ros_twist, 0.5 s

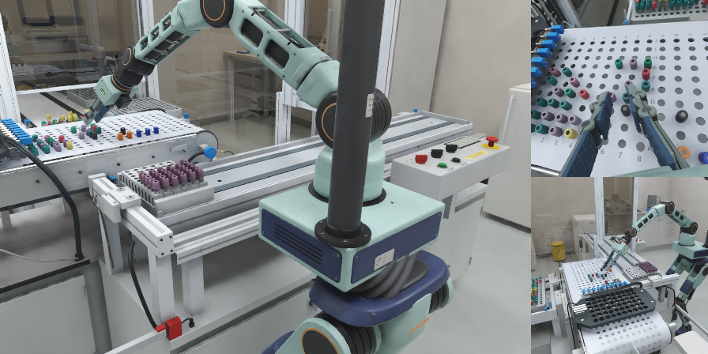R 846 206 132, 71 25 -65, 34 -94 1, 26. Base. Camera -480 624 472, 72 -59 -37, -63 -78 2

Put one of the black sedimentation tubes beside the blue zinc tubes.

twist: {linear: {x: 0.000, y: -0.001, z: -0.050}, angular: {x: 0.00, y: 0.00, z: 0.00}}
gripper: {position: 0.026}
cmd_vel: {linear: {x: 0.000, y: 0.000}, angular: {z: 0.000}}
